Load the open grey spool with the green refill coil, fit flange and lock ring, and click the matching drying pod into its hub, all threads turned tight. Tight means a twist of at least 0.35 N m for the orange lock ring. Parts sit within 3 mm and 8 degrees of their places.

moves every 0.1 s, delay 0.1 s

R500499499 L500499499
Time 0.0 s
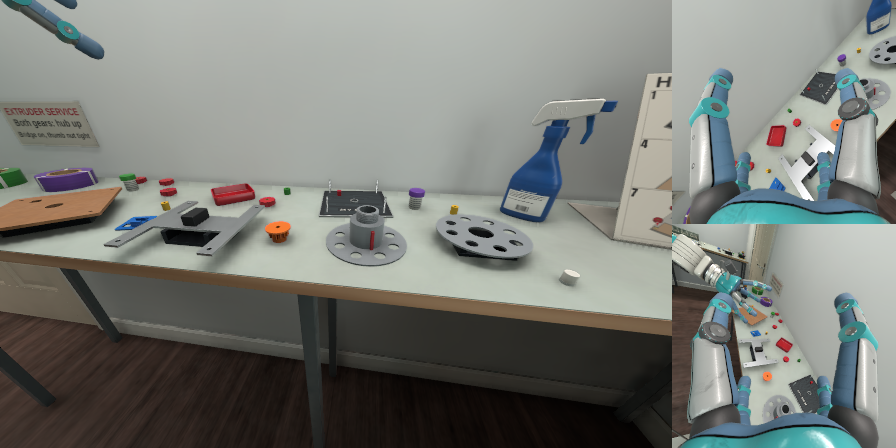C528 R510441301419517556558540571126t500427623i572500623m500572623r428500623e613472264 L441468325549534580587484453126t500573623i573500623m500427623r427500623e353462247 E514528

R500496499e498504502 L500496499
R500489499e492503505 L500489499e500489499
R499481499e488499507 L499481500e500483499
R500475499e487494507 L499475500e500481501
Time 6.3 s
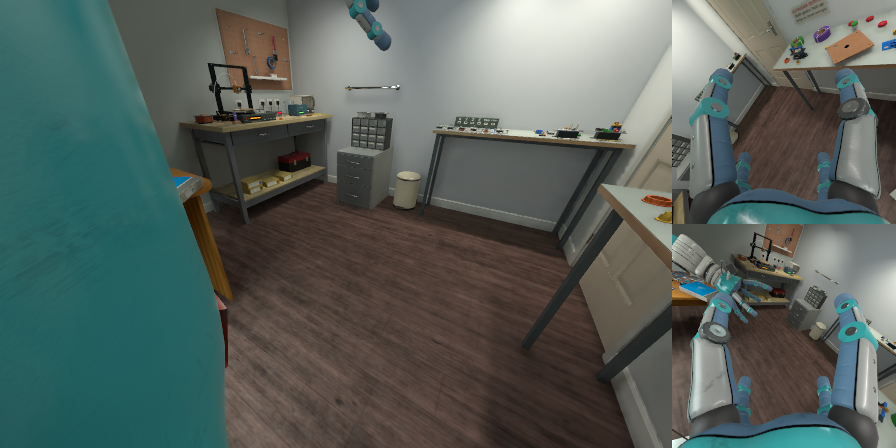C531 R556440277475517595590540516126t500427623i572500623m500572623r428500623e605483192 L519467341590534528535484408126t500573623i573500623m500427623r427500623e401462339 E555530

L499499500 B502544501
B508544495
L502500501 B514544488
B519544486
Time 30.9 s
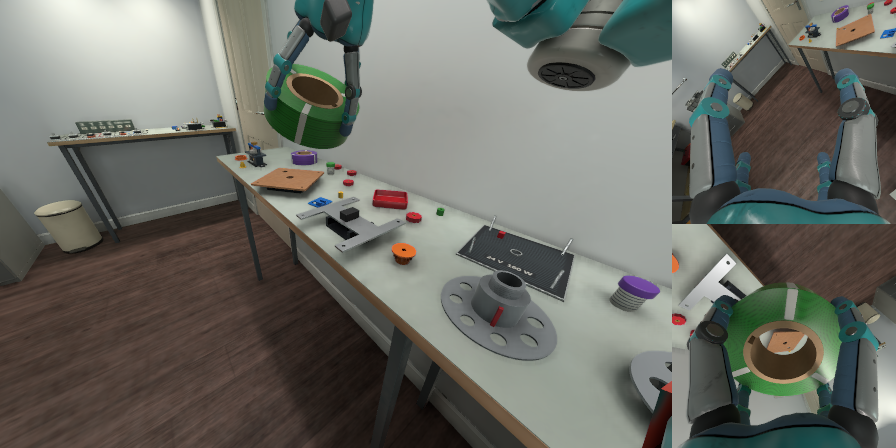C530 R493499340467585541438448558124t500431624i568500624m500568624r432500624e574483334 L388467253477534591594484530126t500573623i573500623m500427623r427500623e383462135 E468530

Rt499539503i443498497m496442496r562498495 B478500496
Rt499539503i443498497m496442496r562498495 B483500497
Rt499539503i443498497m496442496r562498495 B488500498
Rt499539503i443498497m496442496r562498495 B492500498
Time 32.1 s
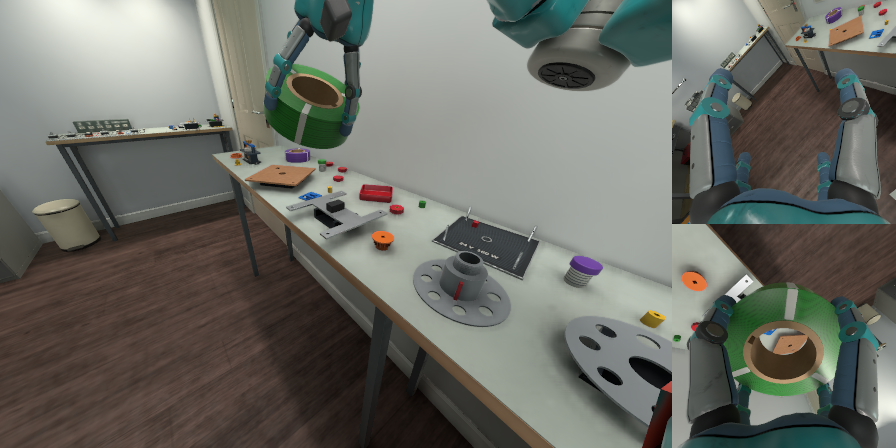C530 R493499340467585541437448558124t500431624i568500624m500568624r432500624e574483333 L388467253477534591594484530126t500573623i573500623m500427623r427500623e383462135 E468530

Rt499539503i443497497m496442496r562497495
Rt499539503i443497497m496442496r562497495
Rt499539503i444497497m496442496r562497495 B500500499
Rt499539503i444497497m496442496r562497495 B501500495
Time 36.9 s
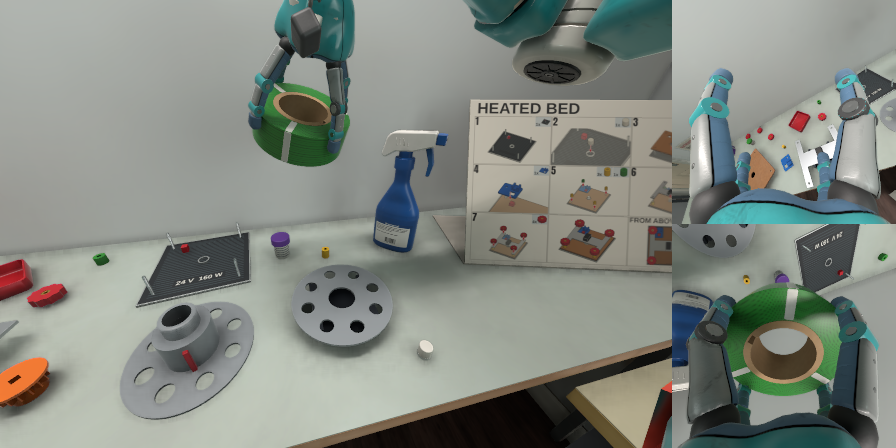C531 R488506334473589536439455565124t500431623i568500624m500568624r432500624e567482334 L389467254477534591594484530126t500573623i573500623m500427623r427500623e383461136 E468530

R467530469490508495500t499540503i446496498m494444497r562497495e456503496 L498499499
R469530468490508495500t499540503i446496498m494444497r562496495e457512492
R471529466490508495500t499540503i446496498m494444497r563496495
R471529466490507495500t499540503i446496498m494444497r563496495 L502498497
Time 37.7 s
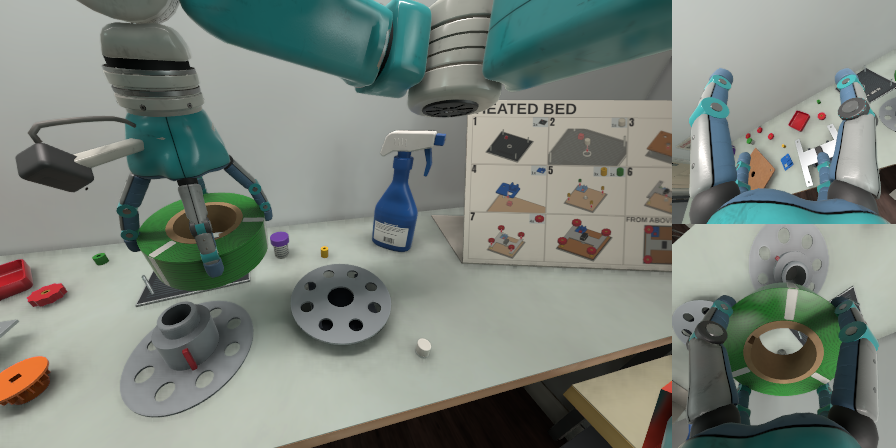C530 R461534306494599511454487588124t500431623i568500624m500568624r432500624e531492324 L389467253477534591594484530126t500573623i573500623m500427623r427500623e384461135 E468530

R481517479494505497500t499540502i446496498m494444497r563496494
R487511486496503499500t499540502i446496498m494444497r563496494
R494505493498501500500t499540502i446496498m494444497r563496494
R499500497t499540502i446496498m494444497r563496494
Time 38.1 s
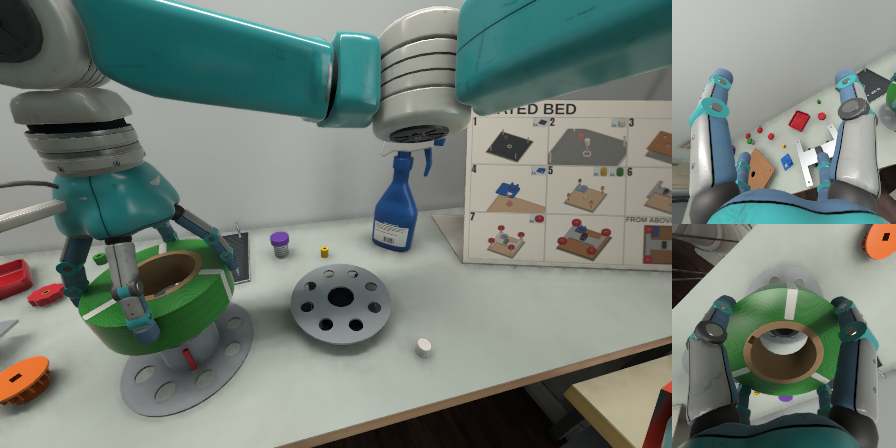C530 R452543296500600501461499592124t500431623i568500624m500568624r432500624e521497316 L389467253477534591594484530126t500573623i573500623m500427623r427500623e384461135 E468530

R501497499500500500500t499540502i447496498m494444497r563496494
Rt499540502i447496498m494444497r563496494
Rt499540502i447496498m494444497r563496494
Rt499540502i447496498m494444497r563496494
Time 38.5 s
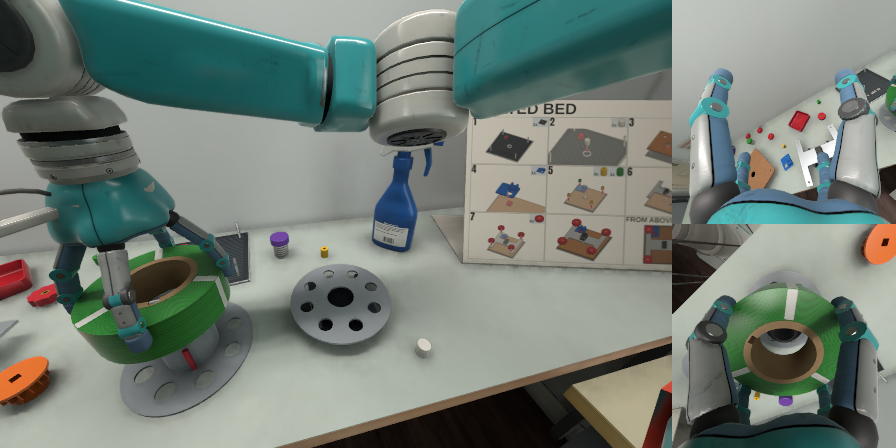C530 R451544295500600500461500592124t500431623i568500624m500568624r432500624e520498315 L389467253477534591594484530126t500573623i573500623m500427623r427500623e384461135 E468530

Rt499540502i447496498m494444497r563496494
R501497500t499540502i447496498m494444497r563496494
Rt499540502i447496498m494444497r563496494
Rt499540502i447496498m494444497r563496494
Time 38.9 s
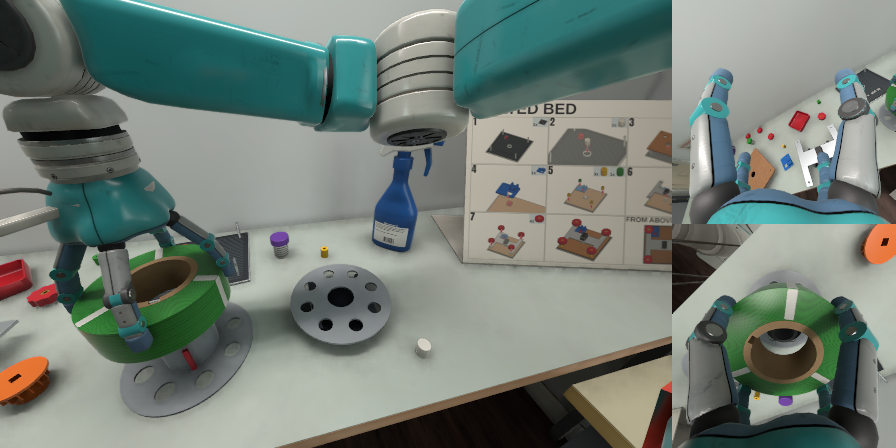C530 R451544295500600500461500592124t500431623i568500624m500568624r432500624e520498315 L389467253477534591594484530126t500573623i573500623m500427623r427500623e384461135 E468530

Rt499540502i447496498m494444497r563496494
Rt499540502i447496498m494444497r563496494
R500500500t499540502i447496498m494444497r563496494
R500505500t499540502i447496498m494444497r563496494
R500510499t499540502i447496498m494444497r563496494
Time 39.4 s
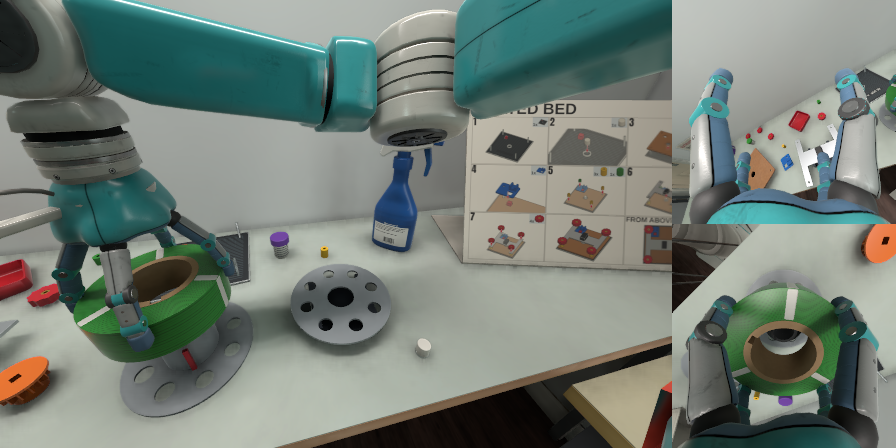C530 R451544296500600500461500592124t500431623i568500624m500568624r432500624e520498315 L389467253477534591594484530126t500573623i573500623m500427623r427500623e384461135 E468530

R500511499500501500500t499540502i447496498m494444497r563496494
R500510499t499540502i447496498m494444497r563496494
R501509499t499540502i447496498m494445497r563496494
R501509499t499540502i447496498m494445497r563496494
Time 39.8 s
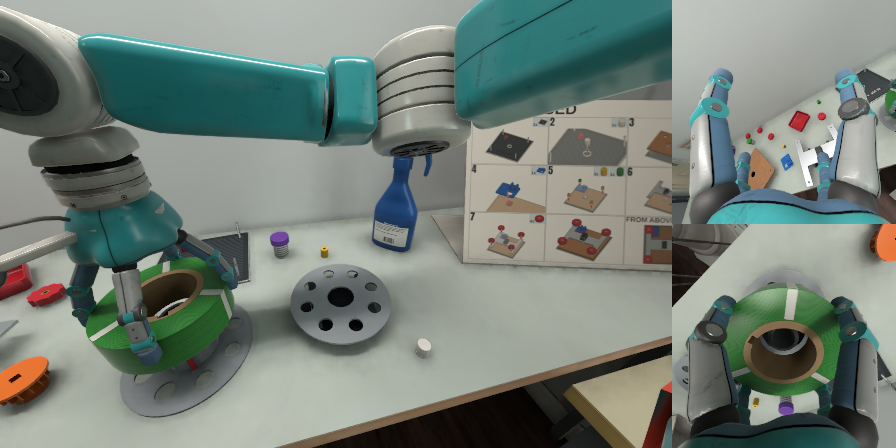C530 R451550296500600500462500592124t500431623i568500624m500568624r432500624e521500314 L389467253477534591594484530126t500573623i573500623m500427623r427500623e384461135 E468530

R500509499t499540502i447496498m494445497r563496494
R500509499t499540502i447496498m494445497r563496494
R501508499t499540502i447496498m494445497r563496494
R501506500t499540502i448496498m494445497r563496494
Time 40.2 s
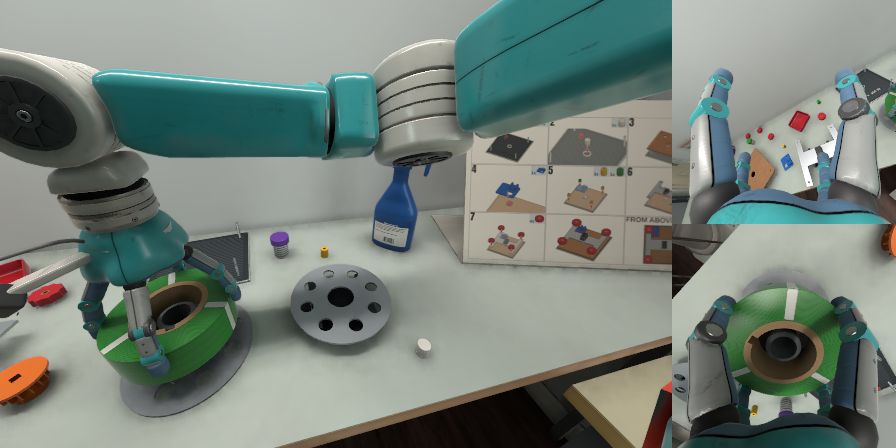C530 R451555295500600500462500592124t500431623i568500624m500568624r432500624e521503313 L389467253477534591594484530126t500573623i573500623m500427623r427500623e384461135 E468530

R500502500t499540502i448496498m494445497r563496494
R500499499t499540502i448496498m494445497r563496494
Rt499540502i448496498m494445497r563496494
Rt499540502i448496498m494445497r563496494
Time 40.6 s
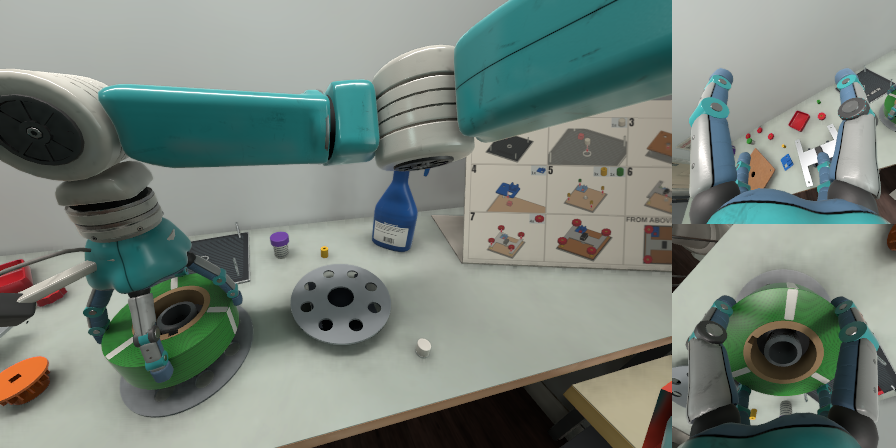C530 R451557296500600500462500592124t500431623i568500624m500568624r432500624e521504313 L389467253477534591594484530126t500573623i573500623m500427623r427500623e384461135 E468530

R501499499t499540502i448496498m493445497r563496494
R501503500t499540502i448496498m493445497r563496494
R501507500t499540502i448496498m493445497r563496494
R500509499t499540502i448496498m493445497r563496494
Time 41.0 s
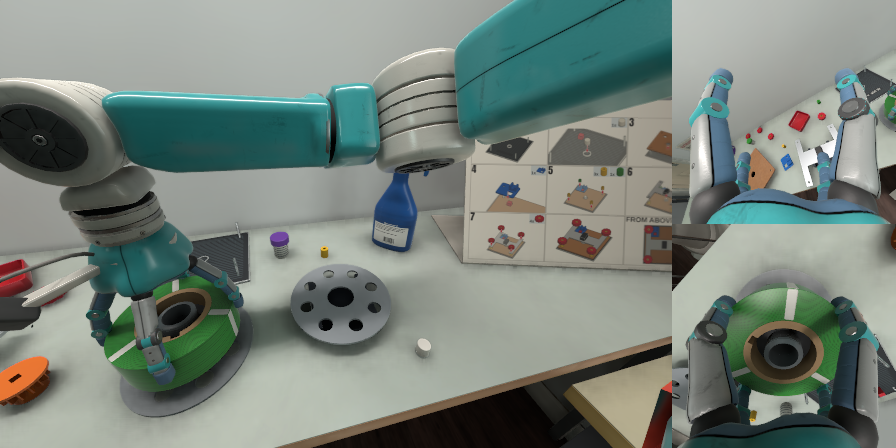C530 R451559296500600500462500592124t500431623i568500624m500568624r432500624e521504313 L389467253477534591594484530126t500573623i573500623m500427623r427500623e384461135 E468530

R500510499t499540502i448496498m493445497r563496494
R501509500t499540502i448496498m493445497r563496494
R501507499t499524504i468497503m497466503r539497503
Rt500504501i495500502m499494502r507500502
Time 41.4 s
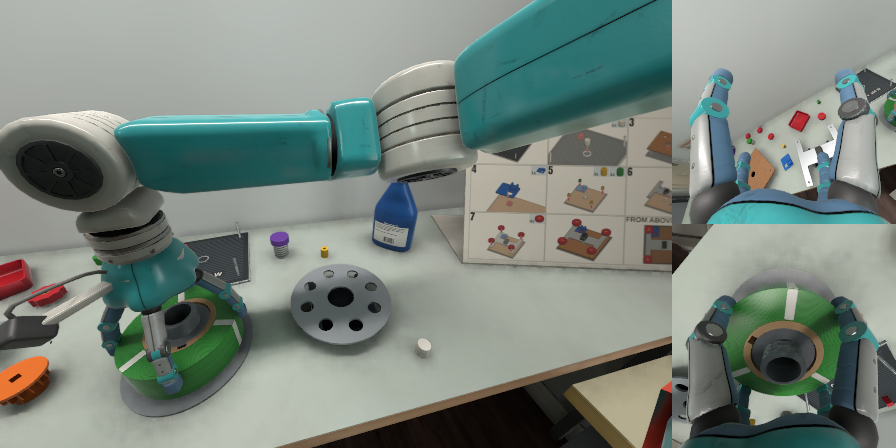C530 R451563296500600500462500592124t500431623i568500624m500568624r432500624e522507311 L389467253477534591594484530126t500573623i573500623m500427623r427500623e384461135 E468530

Rt500499500i501500500m500501500r499500500
Rt500498500i502500500m500502500r498500500
Rt500497500i502500500m500503500r498500500
Rt500495498i505500498m500505498r495500498
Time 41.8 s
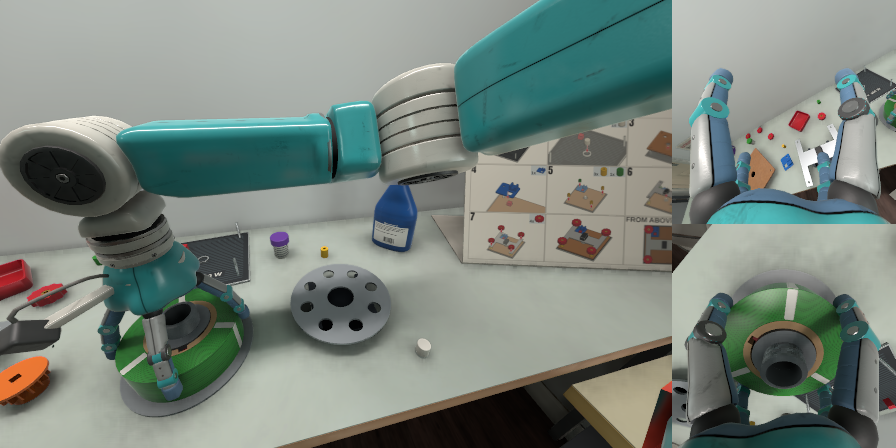C530 R451564295500600500462500592126t500427623i571500623m500572623r428500623e522507311 L389467253477534591594484530126t500573623i573500623m500427623r427500623e384461135 E468530

Rt500489494i512500494m500512494r489500494
R500499500t500491494i510500494m500510494r489500493
Rt500495497i507500496m500507496r493500496
Rt500499499m500502498
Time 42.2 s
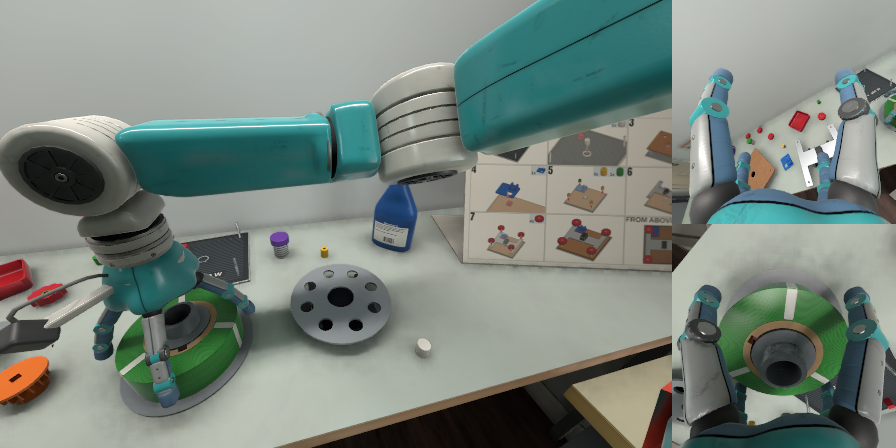C530 R451564296500600500462500592126t500417617i581500619m500581619r419500618e522507311 L389467253477534591594484530126t500573623i573500623m500427623r427500623e384461135 E468530

hold
Rr501500500
hold
hold
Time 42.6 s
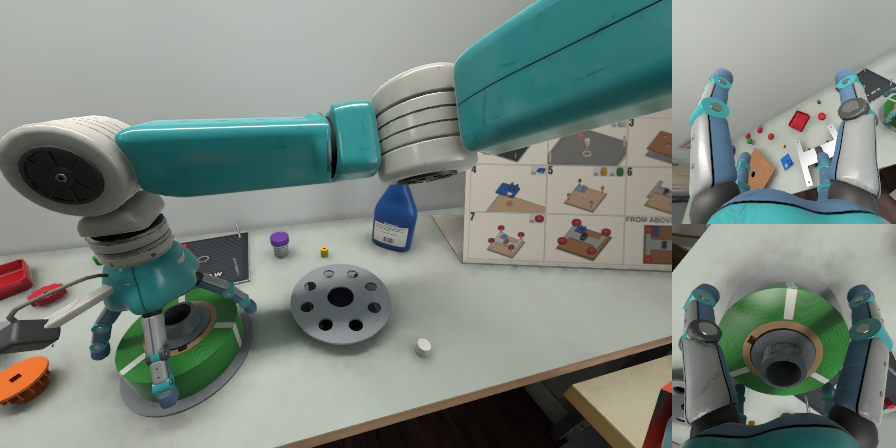C530 R451564296500600500462500592126t500417617i582500618m500582617r418500617e522507311 L389467253477534591594484530126t500573623i573500623m500427623r427500623e384461135 E468530

hold
hold
hold
hold
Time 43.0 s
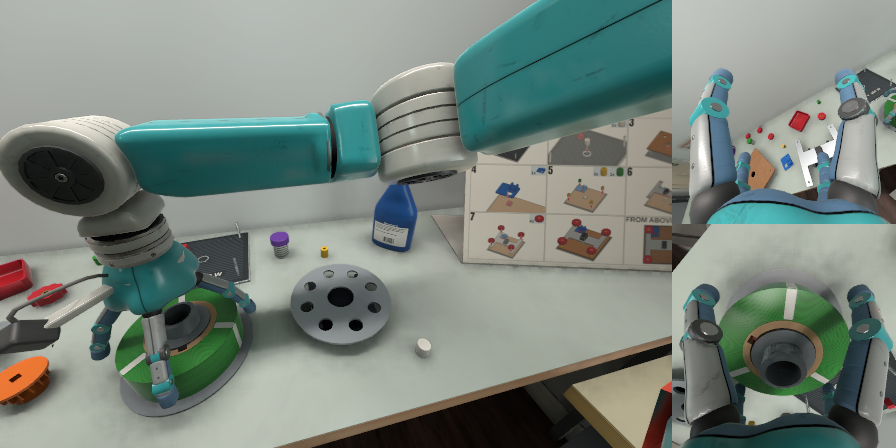C530 R451564296500600500462500592126t500417617i582500618m500582617r418500617e522507311 L389467253477534591594484530126t500573623i573500623m500427623r427500623e384461135 E468530

hold
hold
hold
hold
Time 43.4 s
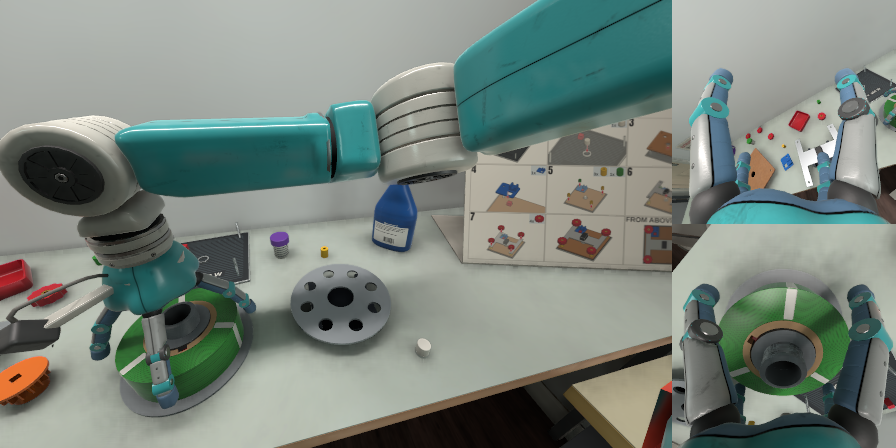C530 R451564296500600500462500592126t500417617i582500618m500582617r418500617e522507311 L389467253477534591594484530126t500573623i573500623m500427623r427500623e384461135 E468530

L497499499500499499500
L492501498500497497500e499507500
Re500497502 L487503496501494495500e498514500
L482505495502491493500e498516500
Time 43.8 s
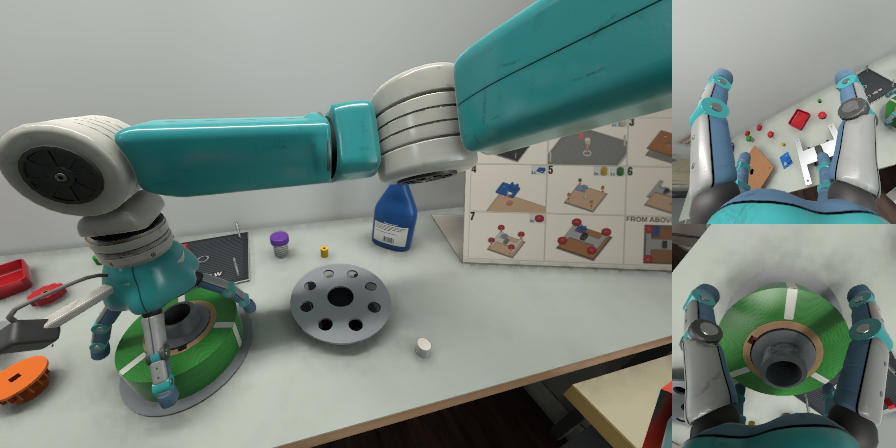C530 R451564296500600500462500592126t500417617i582500618m500582617r418500617e522507311 L387468253476535590593482532126t500573623i573500623m500427623r427500623e384462135 E468530

L478508495501489490500e496521501
L476512496501488487500e495525504
Re500501500 L475517497501487485500e495529506
L475522499501487483500e495531510
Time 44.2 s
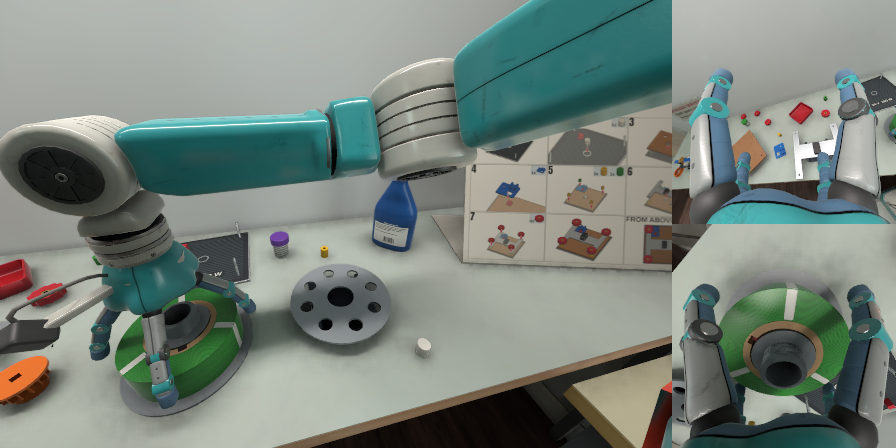C530 R451564295500600500462500592126t500417617i582500618m500582617r418500617e521506312 L376473251466538586581465547126t500573623i573500623m500427623r427500623e382471136 E468530

L479526503501487481500e493536517
L485531508500487480500e492537522
L491534513498489480500e492535528
L499534519497491480500e493533535
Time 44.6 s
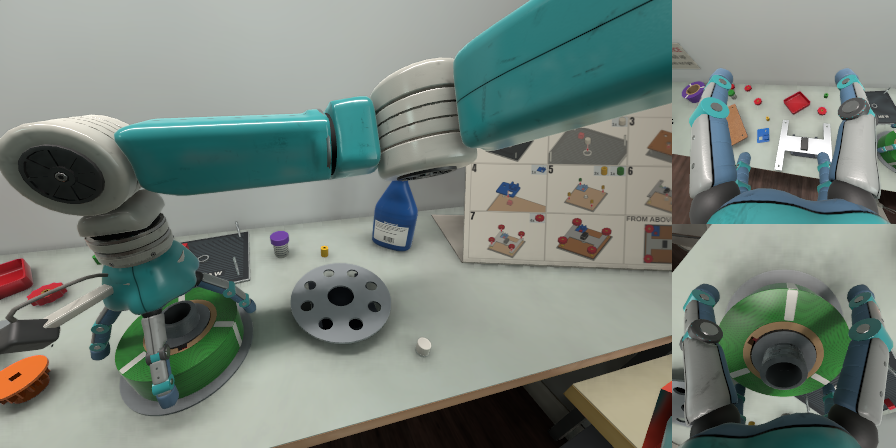C530 R451564296500600500462500592126t500417617i582500618m500582617r418500617e522506312 L367486253463548579556444561126t500573623i573500623m500427623r427500623e379486143 E468530

L508535525495492480500e492530541
L516533530494494482500e493526547
L524531533493496484500e495522550
L529526533492497487500e497516551
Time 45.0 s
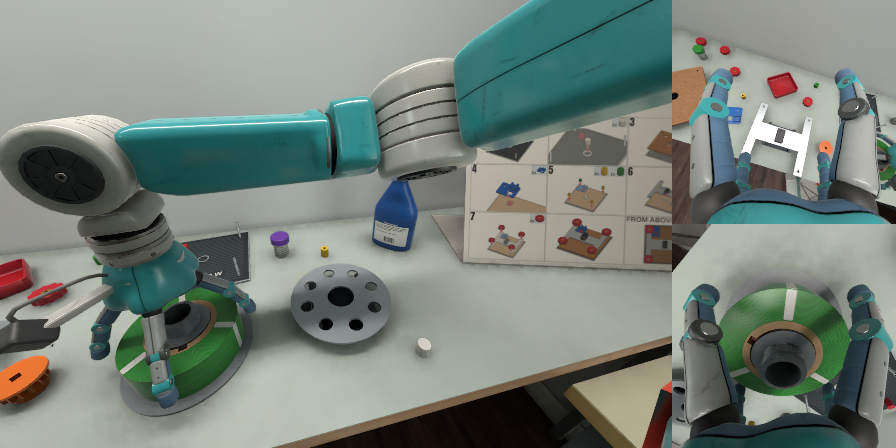C530 R451564296500600500462500592126t500417617i582500618m500582617r418500617e522506312 L371502265471564571531436570126t500573623i573500623m500427623r427500623e376499160 E468530

L533521532491498490500
L536517530490499493500
L535513526491500496500
L534509522492501498500
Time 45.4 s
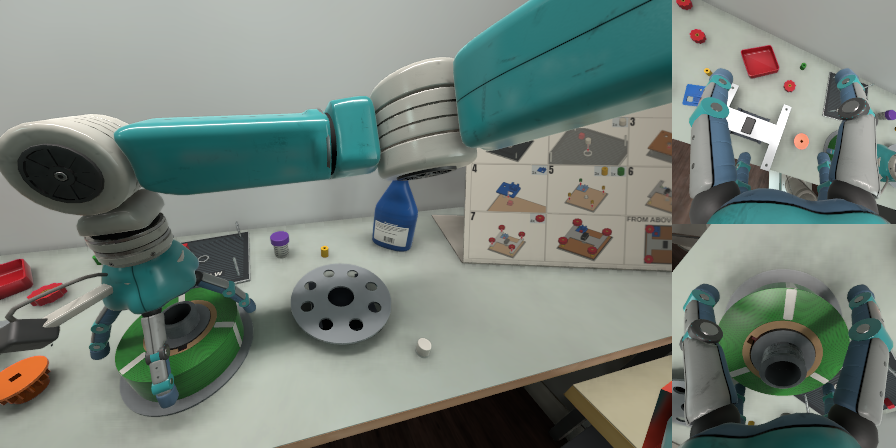C530 R451564296500600500462500592126t500417617i582500618m500582617r418500617e522506311 L386512279479577561521443580126t500573623i573500623m500427623r427500623e375505184 E468530

L531506518492501500500e505495539
L526504515493500502500e504492533
L521502511495500502500e504494525
R501499499 L515500507497501501500e504496518
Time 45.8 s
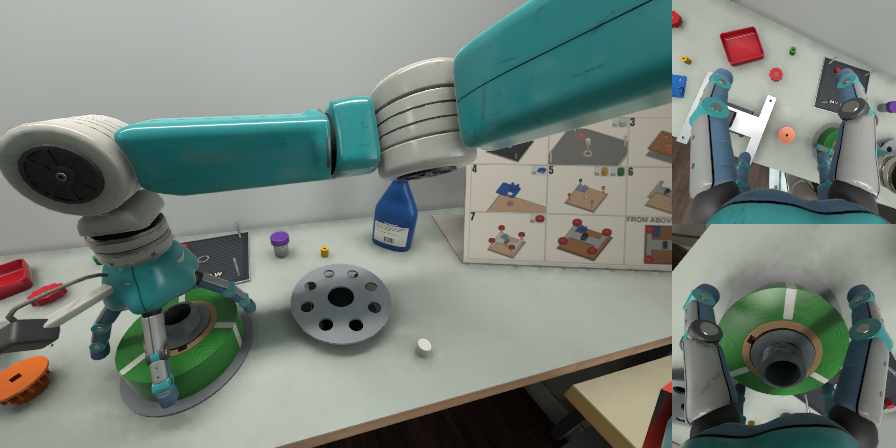C530 R451564296500600500462500592126t500417617i582500618m500582617r418500617e521506311 L398516287479583552521452585126t500573623i573500623m500427623r427500623e377503201 E468530

L509499503498501501500e503497511
L505499501499500501500
hold
hold
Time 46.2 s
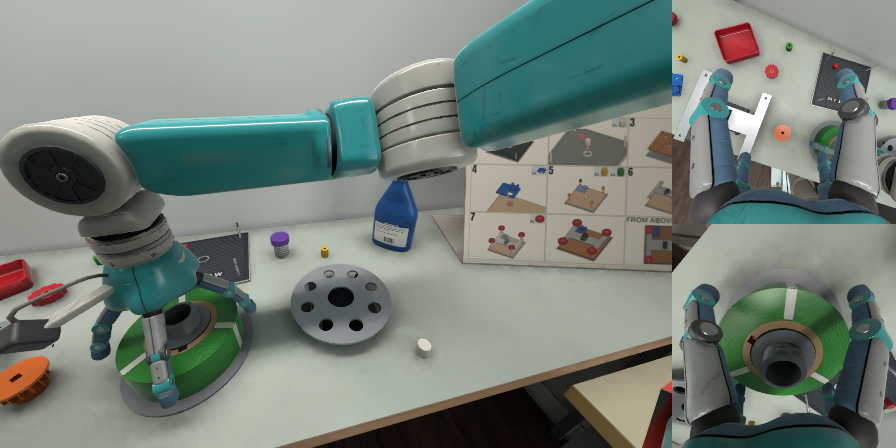C530 R451564296500600500462500592126t500417617i582500618m500582617r418500617e522506312 L402516288478584549522455587126t500573623i573500623m500427623r427500623e379502207 E468530

hold
hold
L501498499
L501497498
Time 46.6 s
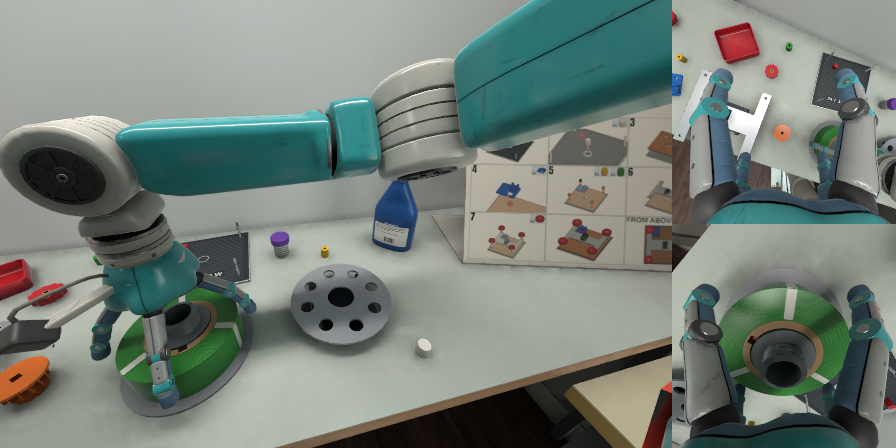C530 R451564295500600500462500592126t500417617i582500618m500582617r418500617e522506312 L402516288478584549522455587126t500573623i573500623m500427623r427500623e379502207 E468530

L501497498
hold
hold
R501490500
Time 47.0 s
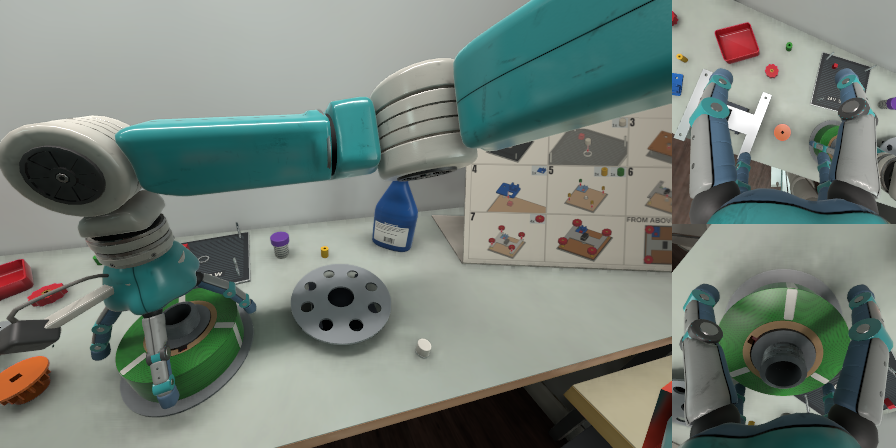C530 R451564295500600500462500592126t500417617i582500618m500582617r418500617e522506312 L402516288478584549522455587126t500573623i573500623m500427623r427500623e379502207 E468530

R501480500t500504503i495500503m500497502r502500502
R504469499500501501500t500512506i487500505m500489506r510500506
R509462499500502501500t500512506i487500505 L502499499t500496500i496500500m500504500r504500500
R517458499499504502500t500511503i489500503m500489504r512500504 L508501501499501499500t500488500i488500500m500512500r512500500
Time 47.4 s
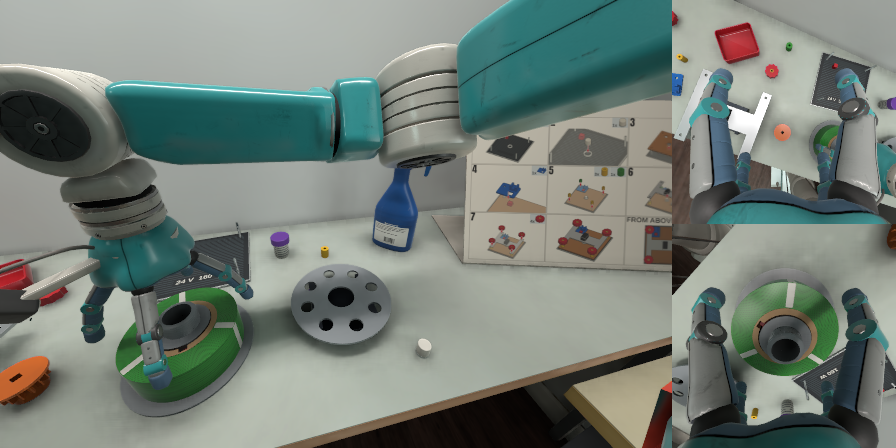C530 R453554296499600500463499593126t500424621i575500621m500577620r422500620e522504314 L402516288478584549522455587126t500573623i573500623m500427623r427500623e379502207 E468530

R525457499498506502500t500506501i489500501m500490502r511500502 L516504503498502497500t500488500i488500500m500512500r512500500
R531459500498507502500t500504500i487500501m500487501r512500501e525483522 L527508505497503496500t500490500i489500500m500511500r511500500
R535460500498507503500i487500500m500488500r512500500e528475525 L536512507496504495500t500493500i489500500m500511500r511500500e507499518
R536460499498508503500t500503500i488500500m500489500r511500500e530469524 L543515509495505493500t500495500i489500500m500511500r511500500e510498522
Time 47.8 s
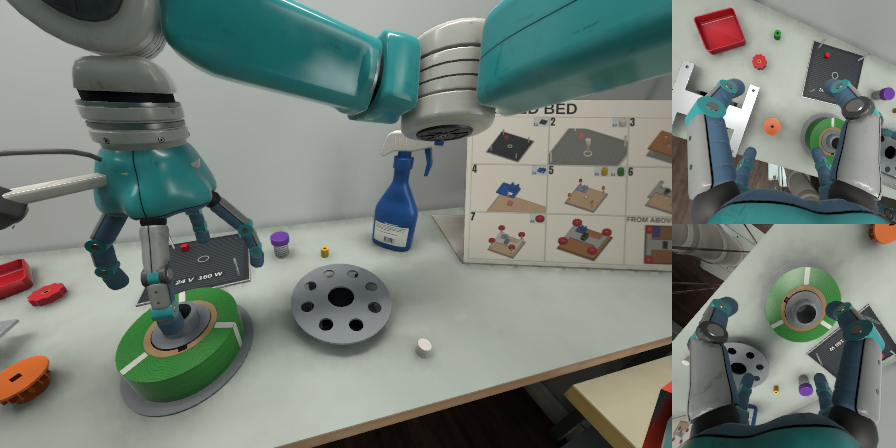C530 R464536296495600498471500596117t500433623i561500623m500563624r436500623e531498322 L411519290484587547523457587105t500559623i559500623m500441623r441500623e381504211 E468530

R536460499498508503500t500509500i488500500m500489500r511500500e531470520 L547517510494506492500t500495500i489500500m500511500r511500500
R537461500498509503500t500510500i488500500m500489500r512500500e535469518 L550518510494506492500t500495500i489500500m500511500r511500500
R539464501497510503500t500510500i488500500m500489500r512500500e537474514 L550518510494506492500t500493500i489500500m500511500r511500500
R543471503496512504500t500509500i495500500m500489500r512500500e547485511 L550518510494506492500t500492500i495500500m500505500r505500500
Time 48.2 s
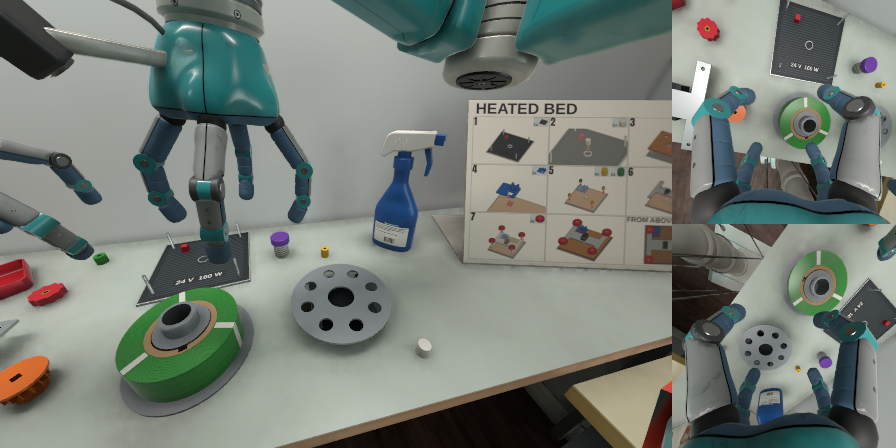C530 R480519296489599497484502599095t500442623i547500623m500550624r450500623e545484331 L432527295499592540526462589086t500553624i546500624m500454624r454500624e388505222 E468530

R547480506495514506500t500509500i495500500m500496500r505500500 L549518510494506492500t500491500i495500500m500505500r505500500
R549492511494517506500t500510500i497500500m500495500r505500500 L550518511494506491500t500491500
R547506515493518506500t500510500m500496500r503500500 L549517511494506492500t500499500i493500499m500507499r507500499
R538522518494516506500t500502500i499500500m500499500r501500500e568521484 L549518510494506492500t500487497i475500493m500525493r524500493
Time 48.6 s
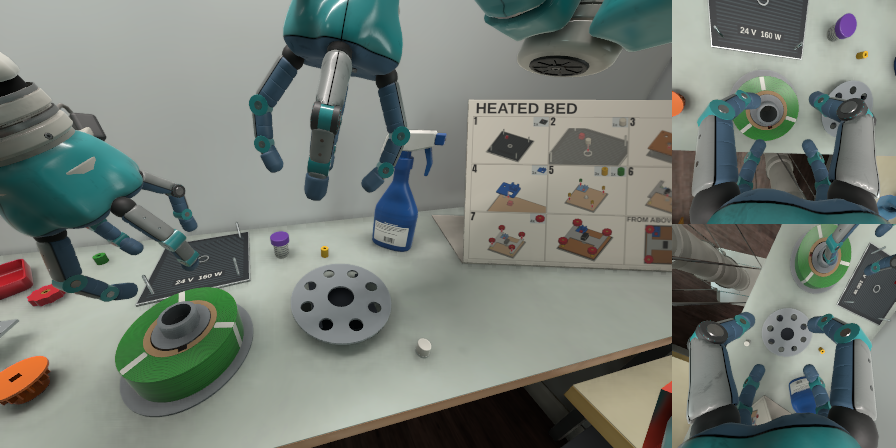C530 R500513300479598492507509599076t500453623i541500623m500543624r458500623e570480334 L454536300514594530530467590070t500542624i541500624m500459624r459500624e400510232 E468530

R529535521495514505500t500508499i484500497m500483497r517500497 L549518510494506492500t500496499i495500499m500505499r505500499
R521542522495512503500t500503500i499500500m500499500r501500500 L549518511495506492500t500498500i505500501m500495501r495500501
R515544522495510503500t500511498i488500497m500487497r513500497 L547519511495506492500
R513545521496509503500t500501500i507500501m500506501r493500501 L540521509495505493500
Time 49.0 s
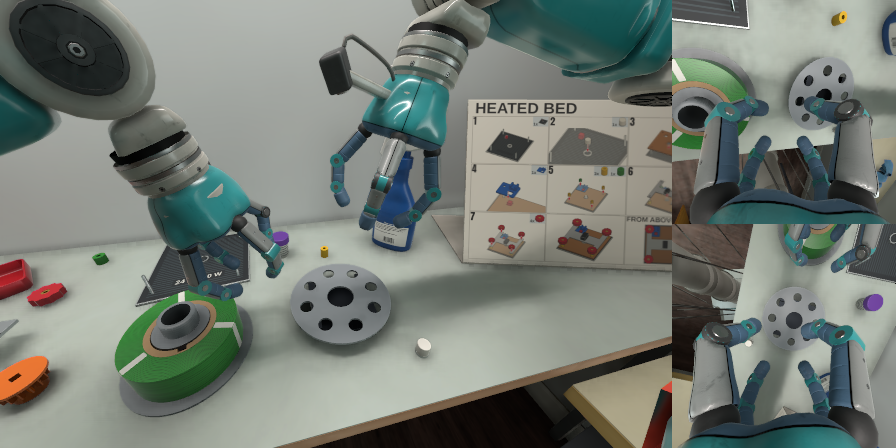C530 R512529309471595489526519595061t500460623i534500622m500534623r466500623e596489326 L476545305528594519535472589058t500538623i534500622m500466622r466500622e415513240 E468530

R514545520496509503500 L531523506496504494500
R512543516497508503500r492500501 L518522503m500498500e518510499
R508538511498505502500m500504500 L506519500i501500500
R503530506 L501511499
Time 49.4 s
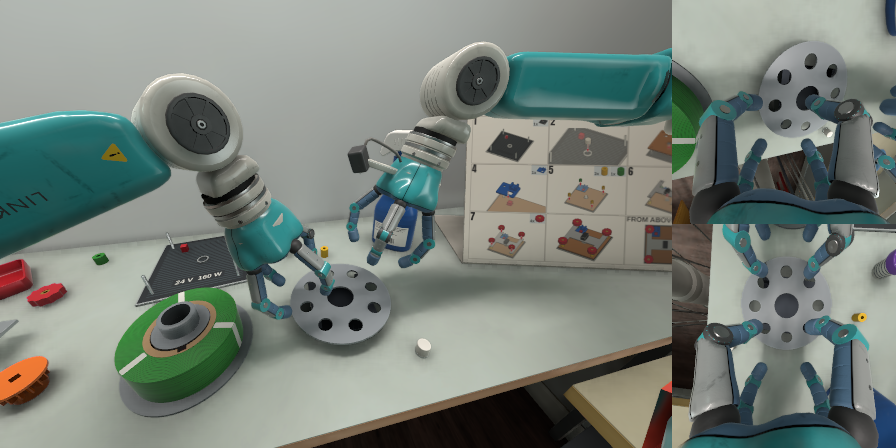C530 R517549317465593487536526590064t500461623i539500623m500539623r461500623e606496318 L487555307535593513537474589065t500539623i539500623m500461623r461500623e426516243 E468530

R501520502500501500500
R501510500
hold
hold
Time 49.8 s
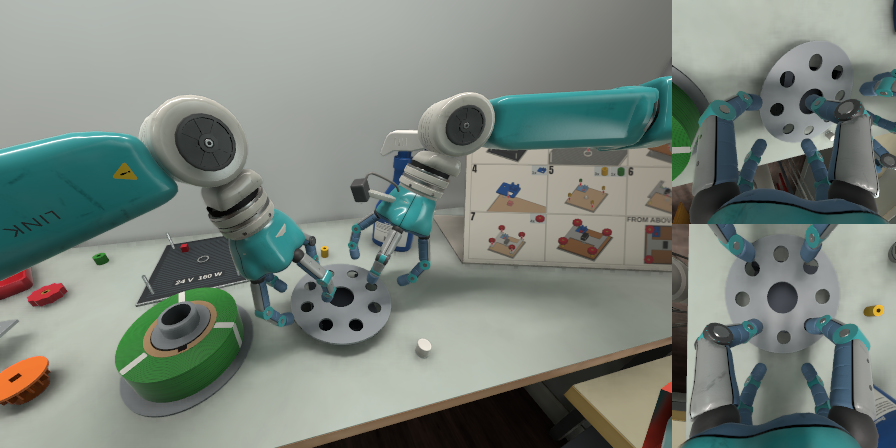C530 R517557318465593487537527589065t500461623i540500623m500540623r460500623e607500316 L488557307535593513537474589066t500539623i539500623m500460623r461500623e427517242 E468530

hold
hold
hold
R498505498 L500505501500501499500
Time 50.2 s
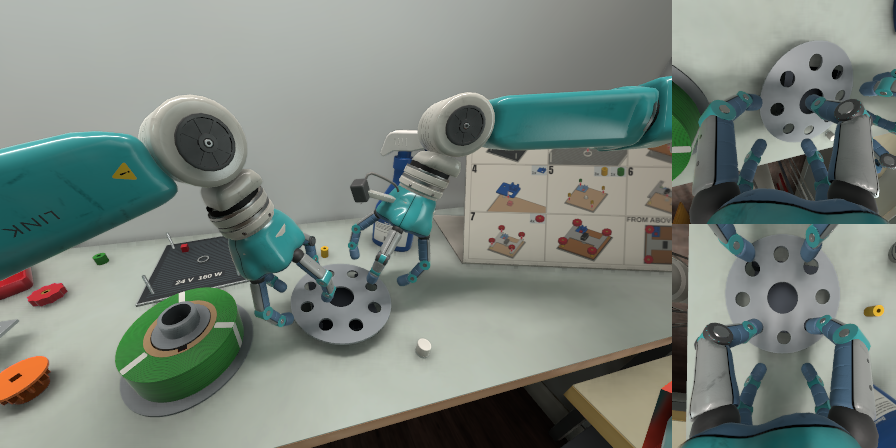C530 R517557318465593487537526589065t500461623i540500623m500540623r460500623e607500316 L488557307535593513537474589066t500539623i539500623m500460623r461500623e427517242 E468530

R497512497 L500511502
R498516497 L500514502
R499516498 L500514502
R500514499 L500513500
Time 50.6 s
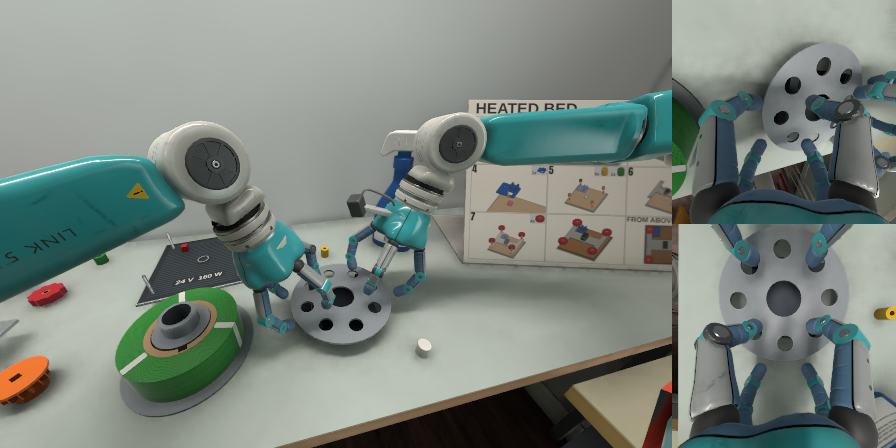C530 R516563317465593487537527589065t500461623i540500623m500540623r460500623e606504315 L487562308536593513537473589066t500539623i539500623m500460623r461500623e428518242 E468530

R500512499 L501511499
R496507498 L504506501
R492501497 L508501502
R492499496 L509499503
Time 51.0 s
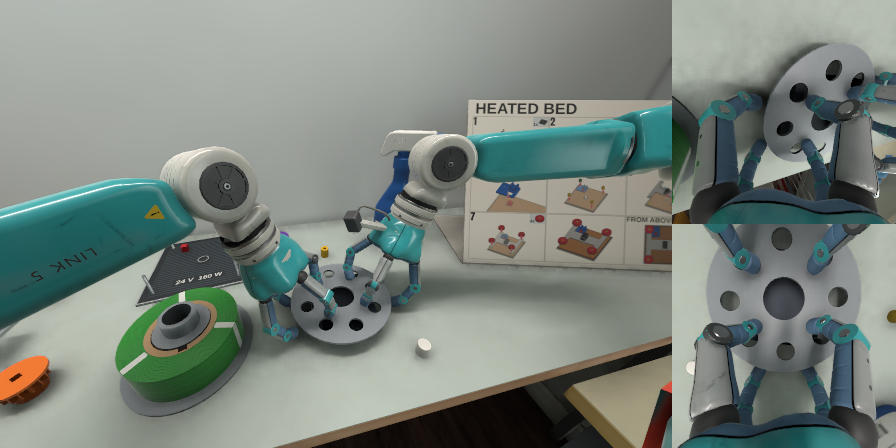C530 R515567317465593487537527589065t500461623i540500623m500540623r460500623e605507314 L489567309536592513537473589066t500539623i539500623m500460623r461500623e429519242 E468530

R493499496 L508499502
L505499501
hold
hold
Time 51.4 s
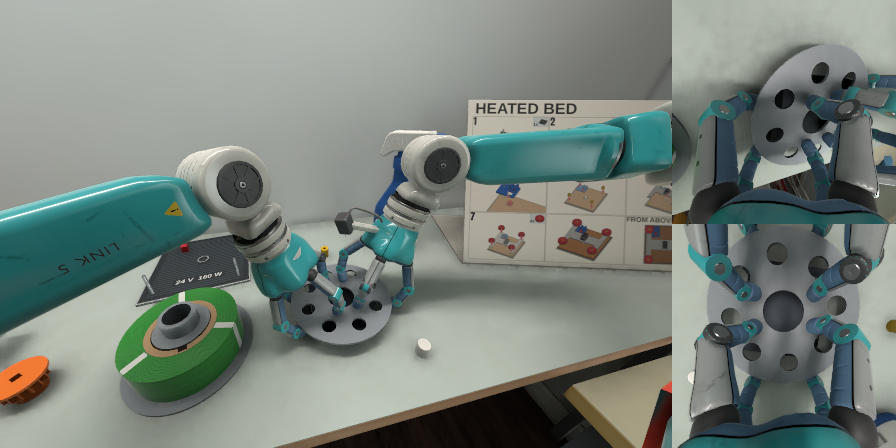C530 R512567316465593487537526589066t500461623i540500623m500540623r460500623e602509315 L491567310536593513537473589066t500539623i539500623m500460623r461500623e432519243 E468530

hold
R500490499 L501491500
R499481499 L500482500r499500500
R499473500 L500473499m500501500
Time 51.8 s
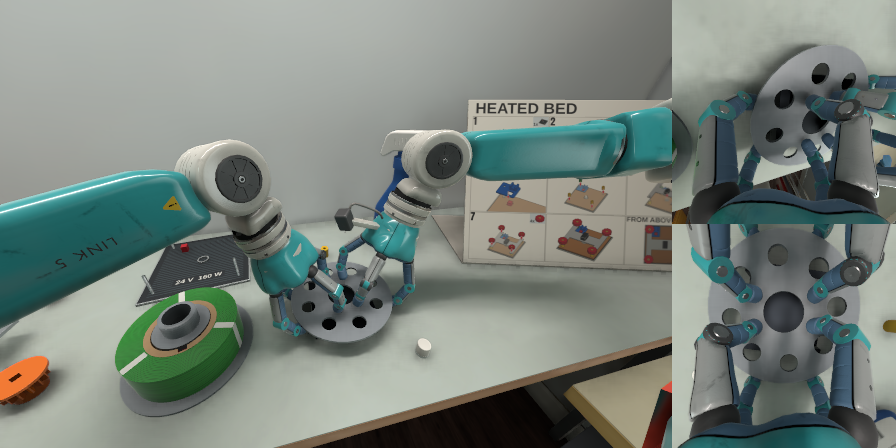C530 R512565316465593487537527589066t500461623i540500623m500540623r460500623e603508315 L491564310536592513537473589066t500539623i540500623m500460623r461500623e432518243 E468530

R500467500r501500500 L500467499
R500463500 L500463500e496490506
R498463499 L499464499
R492465497500499500500r502500501 L493466496500499500500
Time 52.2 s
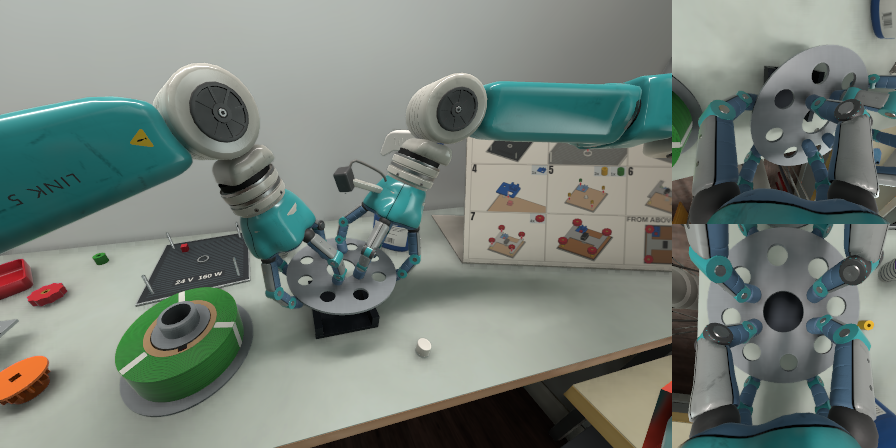C530 R512550316465593487537526589066t500461623i540500623m500540623r459500623e603502318 L491550310536592513537473589066t500539623i540500623m500460623r460500623e429514246 E468530

R484470495500497500500 L485470493500497500500r501500500
R471480492500495500500 L473480489500496500500
R462490489500494500500r502500500 L464490485500495500500m500502500
R457497488500494500500 L460498483500494500500
